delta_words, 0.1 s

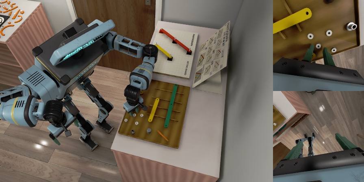R -374 1003 494, 0 100 0, -62 0 -78, 110. L -61 1196 720, 0 100 0, -80 0 -61, 32. Base. Camera 1239, -3 80 59, 100 4 0

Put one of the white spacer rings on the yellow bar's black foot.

L down 9 B500500500
